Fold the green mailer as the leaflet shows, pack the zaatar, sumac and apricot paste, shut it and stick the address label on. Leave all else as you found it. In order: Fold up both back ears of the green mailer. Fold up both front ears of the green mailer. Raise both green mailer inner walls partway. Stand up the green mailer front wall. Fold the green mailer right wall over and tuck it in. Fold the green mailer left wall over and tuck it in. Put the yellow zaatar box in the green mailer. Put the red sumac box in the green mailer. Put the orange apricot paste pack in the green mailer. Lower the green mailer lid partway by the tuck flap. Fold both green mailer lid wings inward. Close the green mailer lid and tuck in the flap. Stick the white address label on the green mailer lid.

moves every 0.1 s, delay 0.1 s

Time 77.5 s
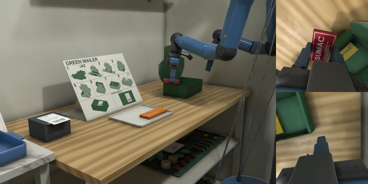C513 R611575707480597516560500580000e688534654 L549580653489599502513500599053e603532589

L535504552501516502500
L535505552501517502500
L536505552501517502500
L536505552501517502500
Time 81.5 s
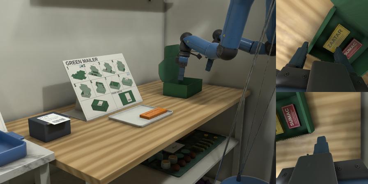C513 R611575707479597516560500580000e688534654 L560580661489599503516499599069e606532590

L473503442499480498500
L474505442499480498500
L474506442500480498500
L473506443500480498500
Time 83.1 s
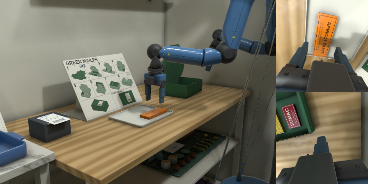C513 R611575706480597516560500580000e688534654 L519590576500600500422500563069e599532573

hold
L498514500
L497528499
L498528499
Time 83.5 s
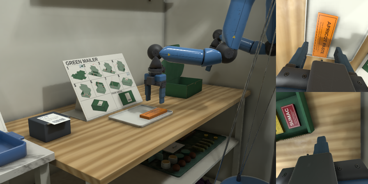C513 R611575707479597516560500580000e688534654 L519593576500600500422500563069e599532573

L499521500
L500517500
L501515500
L500509500
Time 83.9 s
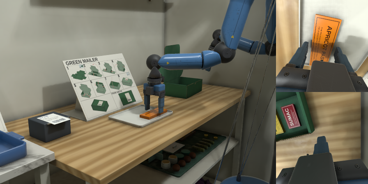C513 R611575707480597516560500580000e688534654 L518603576500600500422501563069e597532573

hold
hold
L501499500500500500475
hold
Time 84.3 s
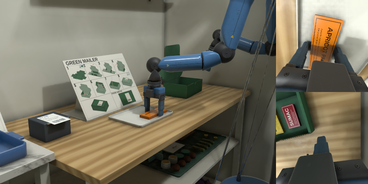C513 R611575707480597516560500580000e688534654 L518606576500600500422500563069e596532573

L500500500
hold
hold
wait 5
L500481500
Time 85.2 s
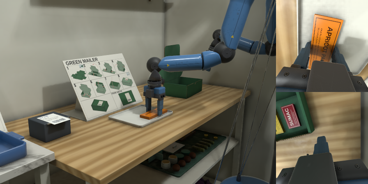C513 R611575707479597516560500580000e688534654 L518606576500600500422500563056e597532573

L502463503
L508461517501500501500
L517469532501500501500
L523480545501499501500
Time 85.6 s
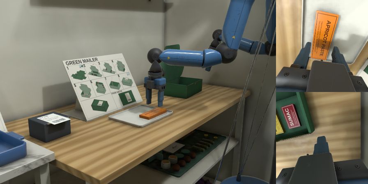C513 R611575707480597516560500580000e688534654 L519594579499600500422499562053e600533574

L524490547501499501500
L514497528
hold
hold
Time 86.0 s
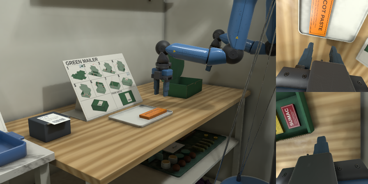C513 R611575707479597516560500580000e688534654 L528588596497600501422497562044e607533575

L500500499
L495501490500500500525
L486503472499501499500
L480505459499501498500
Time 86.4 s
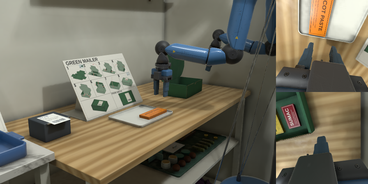C513 R611575707480597516560500580000e688534654 L527588594497600501421497562044e606533575

L478506456
L483505465500500499500
L492502483
hold
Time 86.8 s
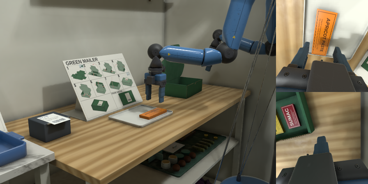C513 R611575707479597516560500580000e688534654 L518591577500600501422499562069e598532573

L501499501499501500500
hold
hold
hold
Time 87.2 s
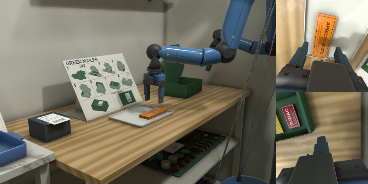C513 R611575707479597516560500580000e688534654 L518590576500600500422500563069e598532573

hold
hold
L500514500
L500527500
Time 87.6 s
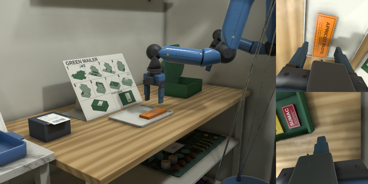C513 R611575707480597516560500580000e688534654 L518591576500600500422500563069e598532573

L500528500
L500523500
L500518500
L500515500
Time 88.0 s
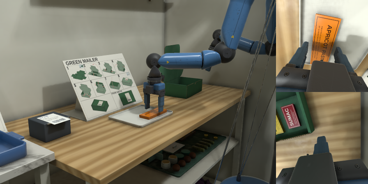C513 R611575707479597516560500580000e688534654 L518602576500600500422500563069e597532573

L500509500
hold
hold
L500499500500499500475
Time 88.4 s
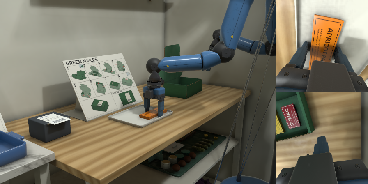C513 R611575707479597516560500580000e688534654 L518606576500600500422500563069e596532573

hold
hold
hold
hold
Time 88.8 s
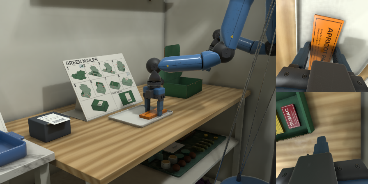C513 R611575707480597516560500580000e688534654 L518606576500600500422500562056e596532573

hold
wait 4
L501481500
L502462503
L508460516500500501500
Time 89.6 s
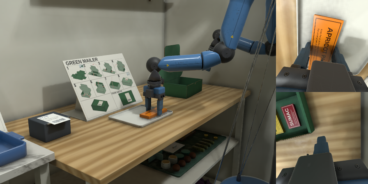C513 R611575707480597516560500580000e688534654 L518603576500600500422500562056e597532573

L517468532501500501500
L523478545501499501500
L527487554502499502500
L529491557502499502500
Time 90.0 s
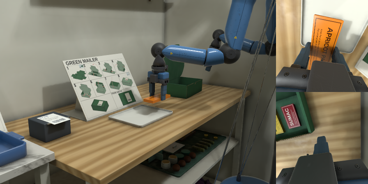C513 R611575707480597516560500580000e688534654 L524589588498600501421498562056e604533575

L529491557502499502500
L529491557503499502500
L530491557503499501500
L529490557503499501500
